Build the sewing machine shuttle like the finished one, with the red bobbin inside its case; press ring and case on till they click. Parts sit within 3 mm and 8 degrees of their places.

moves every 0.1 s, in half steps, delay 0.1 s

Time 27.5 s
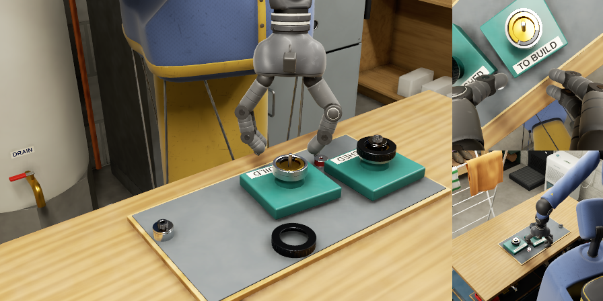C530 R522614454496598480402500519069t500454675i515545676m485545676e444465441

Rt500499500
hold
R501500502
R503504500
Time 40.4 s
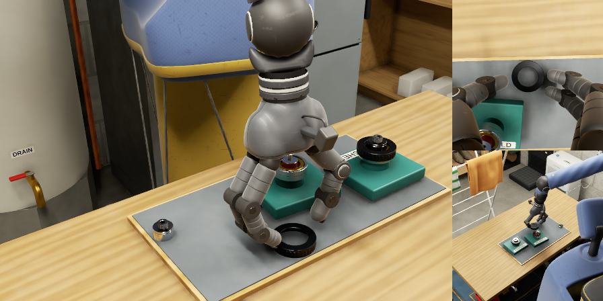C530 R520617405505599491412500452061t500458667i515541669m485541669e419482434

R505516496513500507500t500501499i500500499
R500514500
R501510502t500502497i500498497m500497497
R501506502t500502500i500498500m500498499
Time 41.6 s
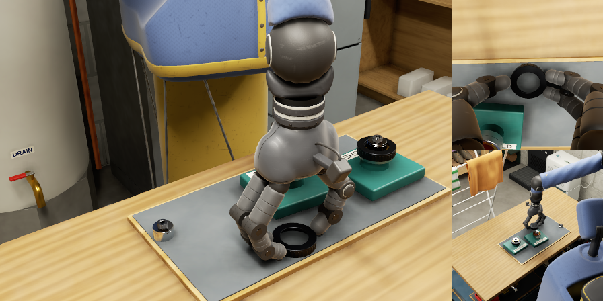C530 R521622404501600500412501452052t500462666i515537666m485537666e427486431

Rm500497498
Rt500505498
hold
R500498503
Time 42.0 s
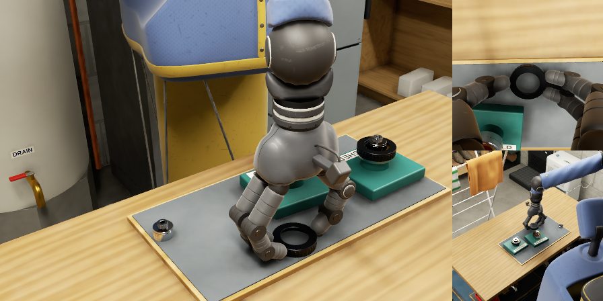C530 R521623404501600500412501452052t500461664i515536664m485536665e426486431

R499484506
R500466510
R505446526
R507434545
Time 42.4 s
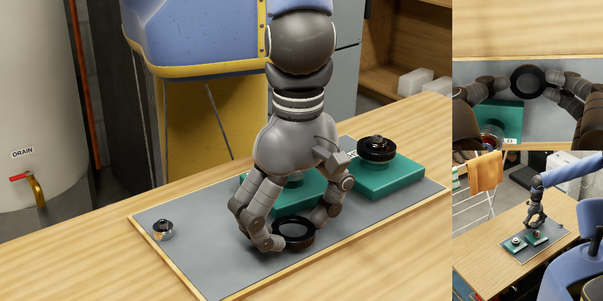C530 R520619405500600500412500452052t500462664i515536664m485536665e426484432

R508430562
R506436571e490458523
R508444580
R509456584
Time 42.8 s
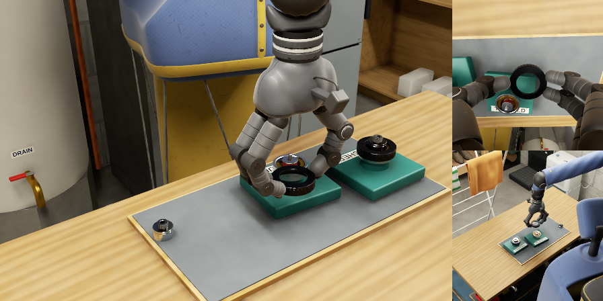C530 R522604420500600499412500452052t500462664i515536664m485536665e423473438

R509482581
R508508572
R505528546
R503534518e509520488
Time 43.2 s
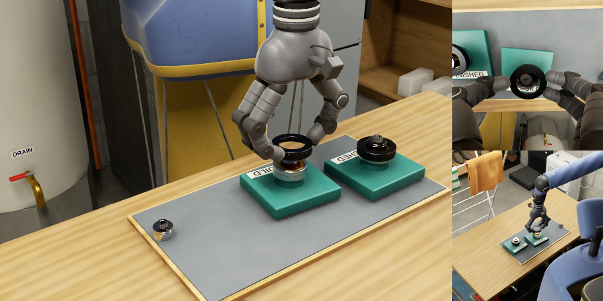C530 R522603434500600499412500452052t500462664i515536664m485536665e423472439

R502524503
hold
hold
hold
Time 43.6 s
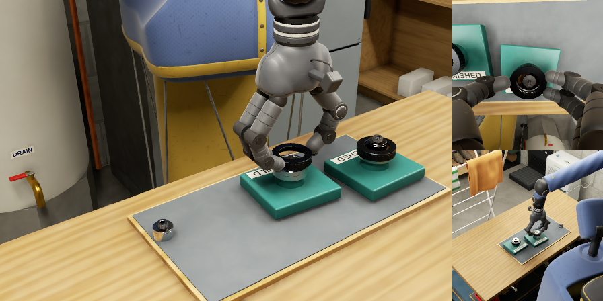C530 R523608435500600500412500452052t500462664i515536664m485536665e424474437

R501498502t500505499i500496498m500497499
hold
hold
R500500503
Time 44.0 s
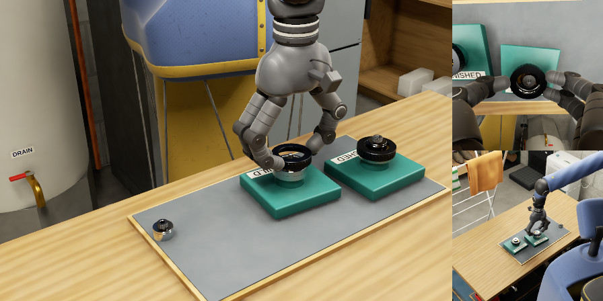C530 R523608435500600500412500452052t500462664i515536664m485536665e424474437

R500502503
R500506503
R501508502
R501510502
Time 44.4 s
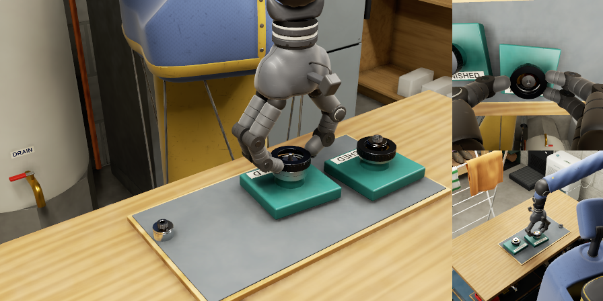C530 R522609435500600500412500452052t500462664i515536664m485536665e424475437

R501508502
R501506502
R501504502
hold
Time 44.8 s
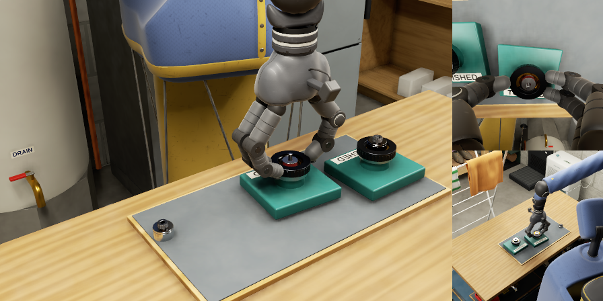C530 R522611435500600500412500452052t500462664i515536664m485536664e424476436

hold
Rt500504499i500497499m500498499
Rt500501500i500499500m500499500
Rt500499501i500501501m500501501
Rt500498504i500502504m500502504
Rt500499503i500502504m500502504
hold
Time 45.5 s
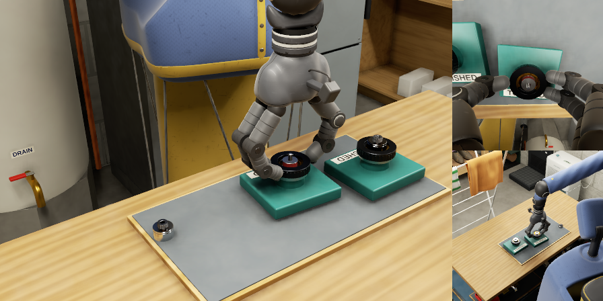C530 R522611434500600500412500452055t500460665i515537665m485538666e424477436

hold
hold
R501496504
R501492504t500499501
R501486502
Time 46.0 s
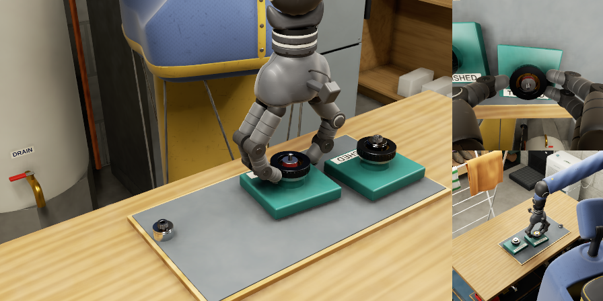C530 R522611435500600500412500452056t500460667i515539668m485539669e424476436

R501480502t500499500i500501501
R500478503t500502497i500497494m500497494
R500484503t500505491i500496493m500496493
R501490502i500496493m500497493
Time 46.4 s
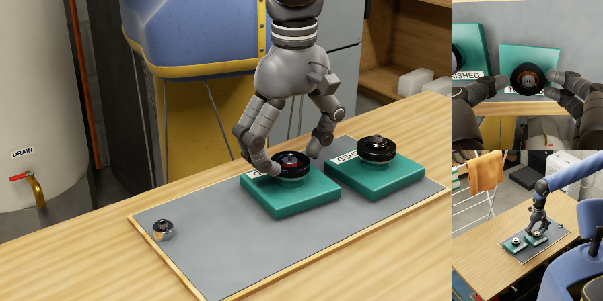C530 R522608435500600500412500452054t500460666i515537665m485536665e423475437

R502496503i500496496m500497496
R502500503t500501498i500497499m500497499
R502504503t500501499m500498499
R501504502t500502500i500499500
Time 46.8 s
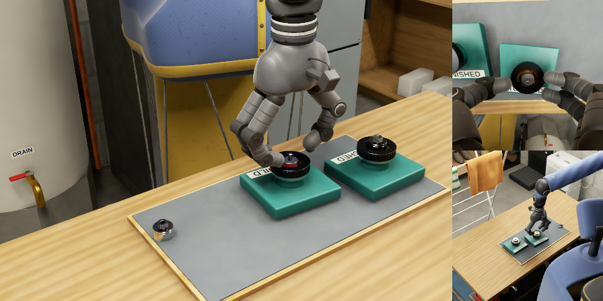C530 R522608435500600500412500452046t500464659i515533660m485533660e423475437

Rt500499502i500499499m500498499
Rt500503501i500496499m500496499
Rt500503499i500498500m500498500
hold
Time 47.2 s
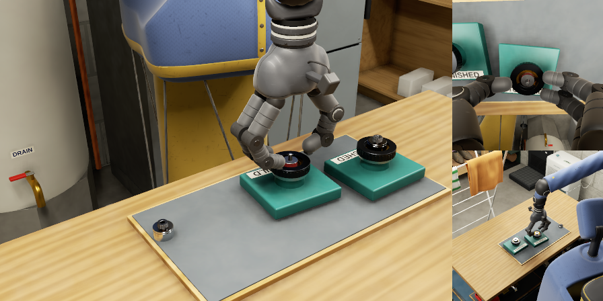C530 R522608435500600500412500452043t500465660i515531660m485531659e423475437

hold
R502502503t500501500
R502506503
R501510502
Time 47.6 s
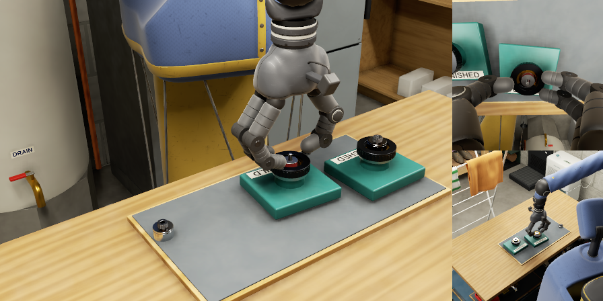C530 R522609435500600500412500452039t500468659i515530660m485530660e424476437

R501510502
R501514502
R501520502m500500501
R501524502m500500502
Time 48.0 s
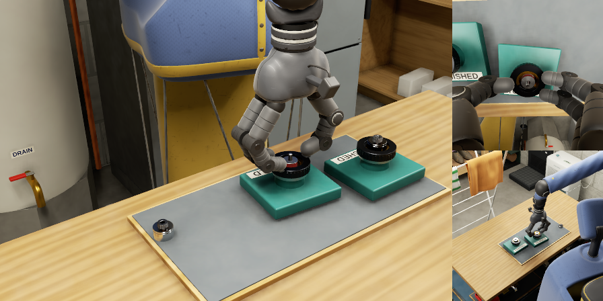C530 R522610435500600500412500452039t500468658i515530659m485530659e424476436

R501528502i500501502m500501502
Rt500502501i500499501m500499501
Rt500505500i500497501m500497501
R501516502t500508499i500495500m500495500
R500506503i500494500e500500500
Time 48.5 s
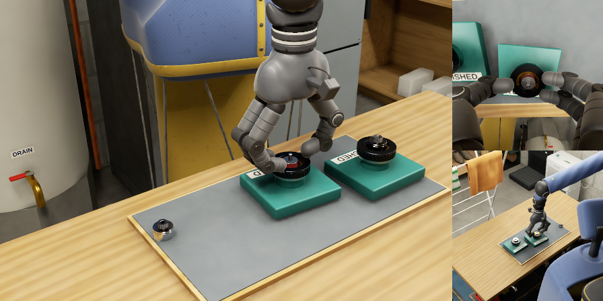C530 R522611435500600500412500452039t500468657i515530658m485530657e424477436

R500496503t500505500i500497501m500497501e498494504
R500488503t500497502i500502502m500502502
R501486504t500493503i500506503m500505503
Rm500505502
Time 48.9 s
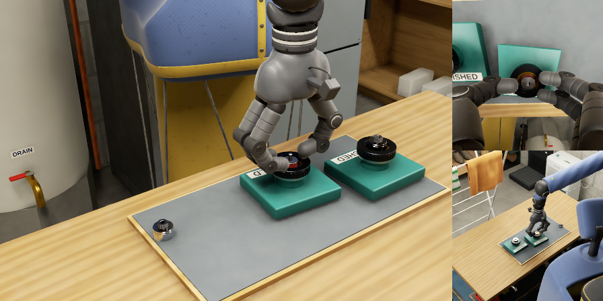C530 R522610434500600500412500452030t500474657i515526658m485527658e424475437

Rt500496501
Ri500501500
R498496501t500501500i500499500m500499500
R490478497t500501500m500499500
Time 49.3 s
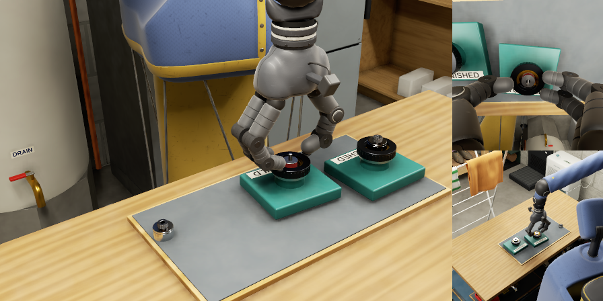C530 R522609435500600500412500452041t500467659i515531660m485531660e424475437

R475462491497502500500t500503500i500497500m500497500
R448466482488508497500t500503499i500499499m500499499
R421484473477514493500t500503500i500497500m500497500
R407500468470516490500t500501500i500499500m500499500e396506529
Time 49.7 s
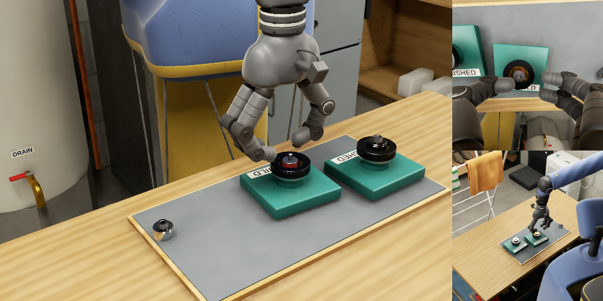C530 R516604432501600497411499454037t500470658i515529660m485529660e416472440

R406512466467514490500t500502499i500497499m500498499e398514528
R412518467467514490500t500499500i500499500m500499500e400526527
R412522467470514490500t500501500i500498500m500498500e397540526
R409526467471514489500t500499500i500500501m500500501e394550529
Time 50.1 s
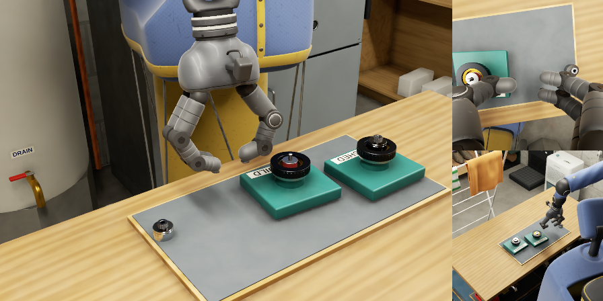C530 R497606424508596474407498464033t500472658i515527660m485527659e394475445

R410526468473512491500t500502500i500498500m500499500e389560530
R424522473480508493500t500501500i500499500e394582523
R443518478i500499500e412580520
R469510489494502499500i500501500
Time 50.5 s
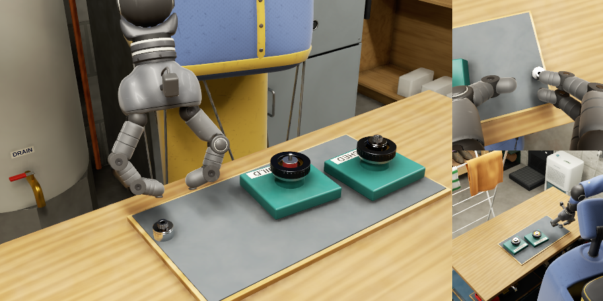C530 R477612415513589457404500473031t500472658i515526660m485526660e368491451

hold
R502496503498500501500
hold
hold
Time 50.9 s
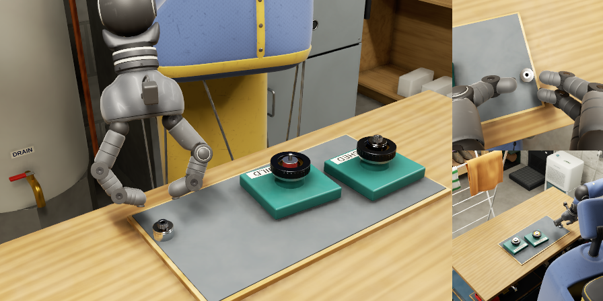C530 R475612414513589455404500473032t500472658i515527660m485526660e366492452

hold
R501498502
R503500498507500502500i500499500
R505506494519500505500
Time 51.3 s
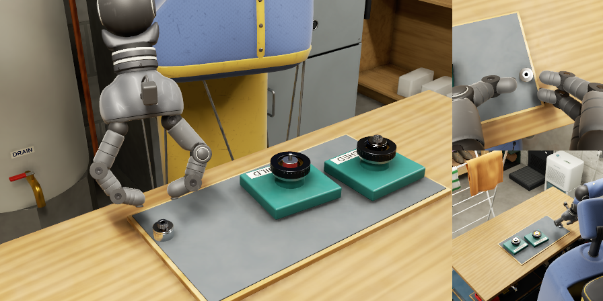C530 R475613414512589456404500473032t500472658i515527660m485526660e366492452

R507512487535500509500t500501500
R508516484550500512500t500503499i500498499m500498499
R508516484553500513500t500501500i500499500m500499500e559494465
R507514487544500511500t500502500i500498500m500498500
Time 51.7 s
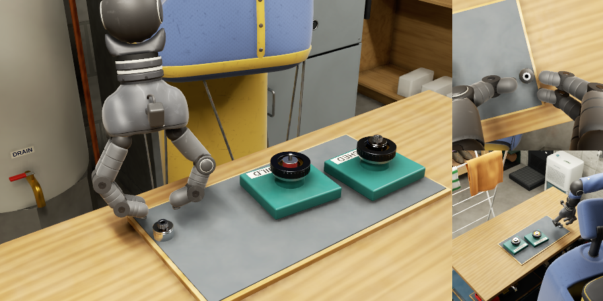C530 R476616412506597477404500473030t500473658i515526660m485526659e372491448

R505516494529500508500t500499501i500500501m500500501
R504518499514500505500
R501514502t500504500i500495500m500496500
R500506503m500495500
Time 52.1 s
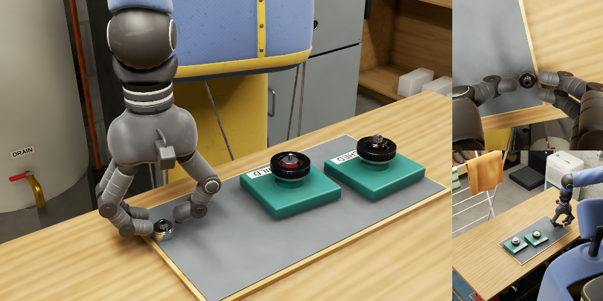C530 R476620410500600500404500473029t500474658i515525660m485525660e381492443

R501500502500500500500i500494500m500495500
Rt500503500i500495500m500495500
Ri500495500m500495500
Rt500498500i500499499m500495500
